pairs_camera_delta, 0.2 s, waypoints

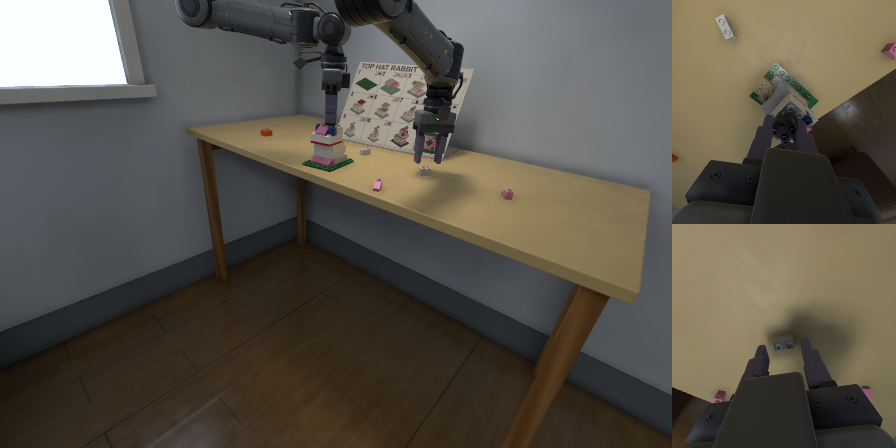R 250 -179 894, -5 89 46, 99 -1 12, 46. L -14 -293 903, -5 89 46, -5 46 -89, 31. Base. Camera 1026, 5 -89 -46

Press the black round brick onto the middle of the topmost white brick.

R: position x=-2 y=+15 z=+6 rotation rx=-0.1 ry=+0.0 rz=+0.0 | L: position x=+0 y=+1 z=+0 rotation rx=+0.0 ry=-0.1 rz=+0.0 grip=-30 | base forward=+0 left=+0 turn_left=+0.0
